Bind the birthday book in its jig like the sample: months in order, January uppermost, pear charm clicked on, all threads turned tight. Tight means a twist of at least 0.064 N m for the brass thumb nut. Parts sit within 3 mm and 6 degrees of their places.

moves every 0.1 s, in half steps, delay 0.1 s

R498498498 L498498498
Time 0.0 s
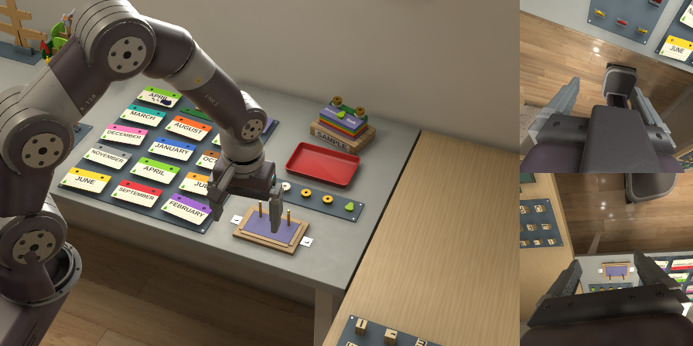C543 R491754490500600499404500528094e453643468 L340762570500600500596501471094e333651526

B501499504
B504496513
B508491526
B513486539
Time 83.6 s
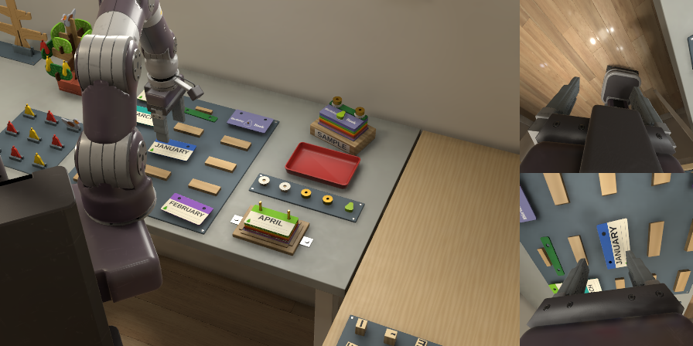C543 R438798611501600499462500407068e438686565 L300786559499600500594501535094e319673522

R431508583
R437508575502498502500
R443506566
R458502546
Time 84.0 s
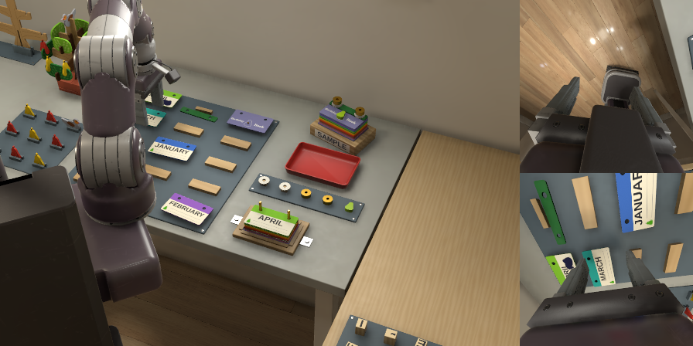C543 R426800626501600499463500407068e430695573 L300786559499600500594501535094e319673522

R473502529
R487500513
R494498508
R498498502
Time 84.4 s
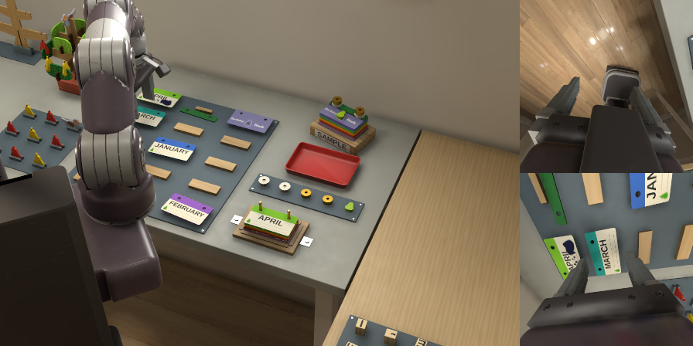C543 R423800629500600500463500407068e428699575 L300786559499600500594501535094e319673522

hold
hold
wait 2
R502512498
R502524500
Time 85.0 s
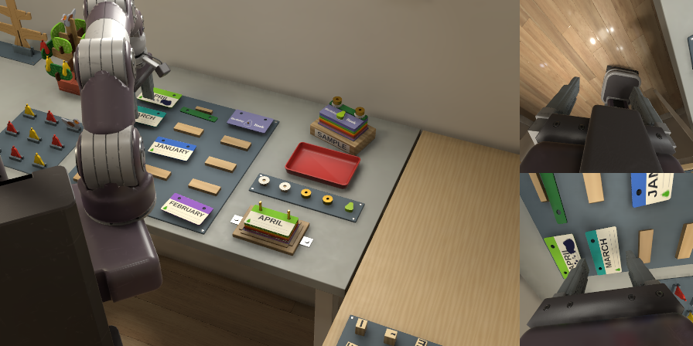C543 R423801629500600500463500407068e428699575 L300786559500600500594501535094e319673522

R502530500
R500528500
R500518498
R500508498
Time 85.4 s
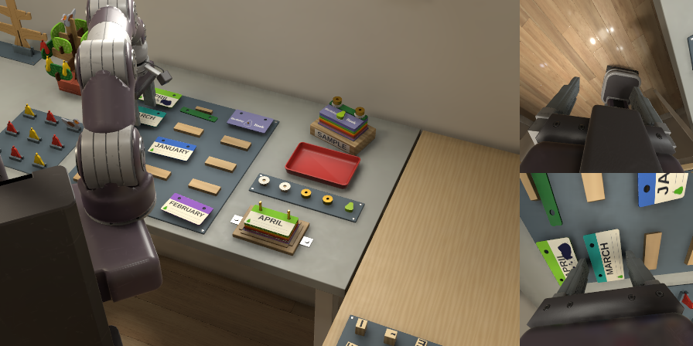C543 R424807629500600500463500407068e428704577 L300786559500600500594501535094e319673522

hold
R500498498
R500498498500500500484
hold
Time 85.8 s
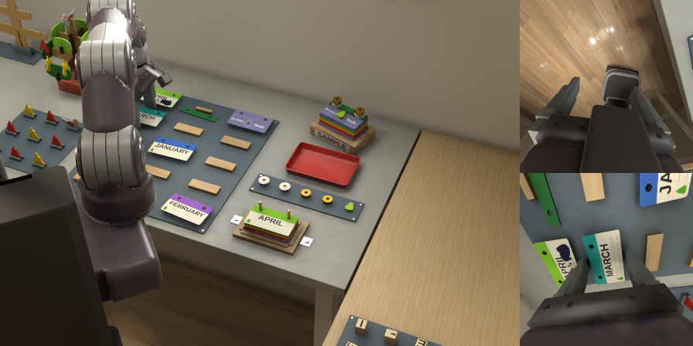C543 R424808629500600500463500407055e428704577 L300786559500600500594501535094e319673522

hold
hold
R500496498
R500486498500500500495
R502474494
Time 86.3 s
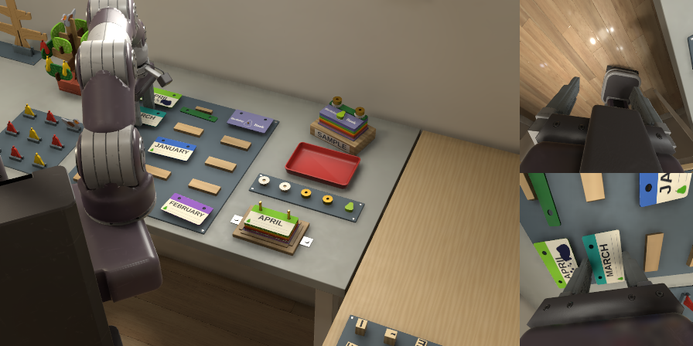C543 R424807629500600500463500407055e428703577 L300786559500600500594501535094e319673522

R517460477
R534454457
R551462436
R563476423500502500500
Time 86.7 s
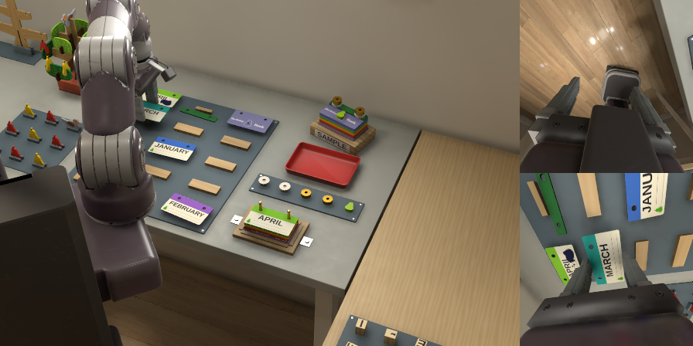C543 R431798619500600501463500407055e432693571 L300786559500600500594500535094e319673522

R568486415
R570490415
R570494413
R570494413
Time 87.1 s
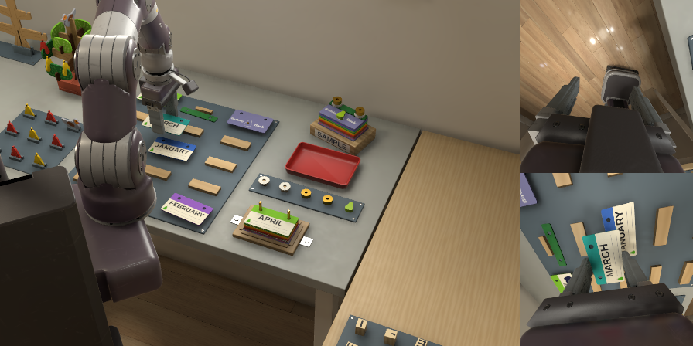C543 R444797604499600501462501408055e440683562 L300786559500600500594500535094e319673522

R572494413498502498500
R572494413
R570494413
R570494413
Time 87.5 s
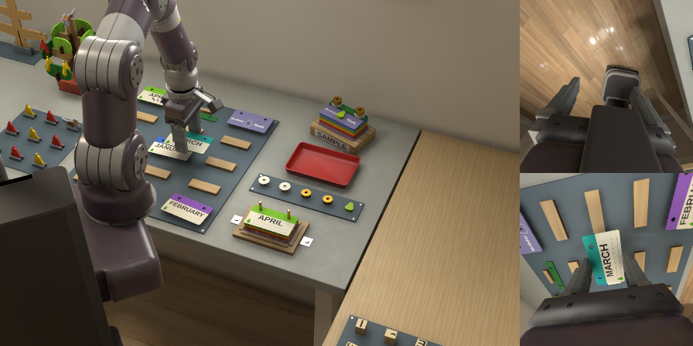C543 R458796587500600501461501408055e449677553 L300786559500600500594500535094e319673522

R572494411
R572494411
R572494411498502498500
R570494413
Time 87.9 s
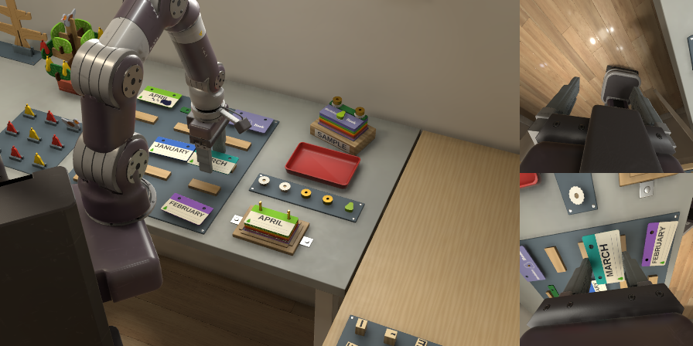C543 R473794569499600501461500408055e458674543 L300786559500600500594500535094e319673522

R570494413
R570496413
R572498411e536502447 Le500500502
R572500411498502498500
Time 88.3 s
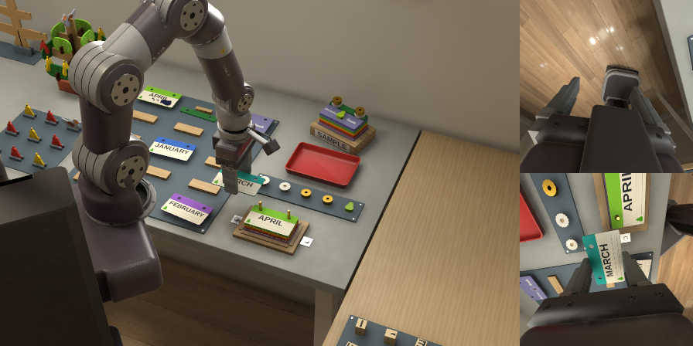C543 R487794552499600501460500408055e466673532 L300786559500600500594500535094e319673522

R565500417
R555502428
R542502448
R527500465
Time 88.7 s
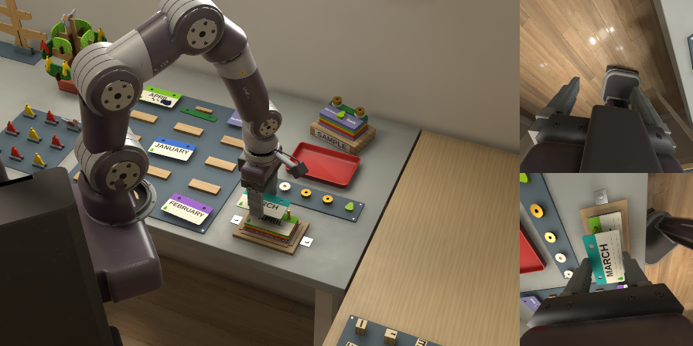C543 R499794538499600501460500409055e472673524 L300786559500600500594500535094e319673522

R515500481
hold
R502498496
hold
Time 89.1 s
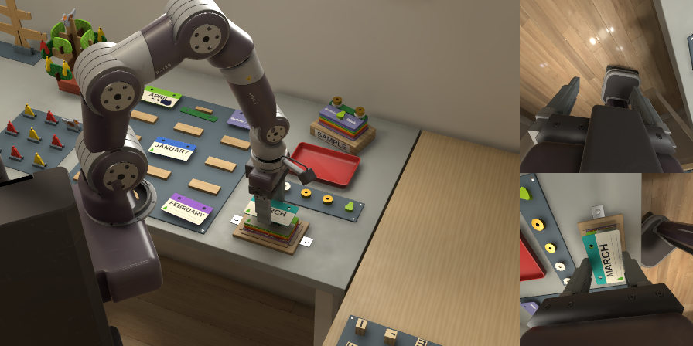C543 R501794535500600500460500409055e474674523 L300786559499600500594501535094e319673522

R500498498
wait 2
R498500500
R498502502
R498506502
R498510500
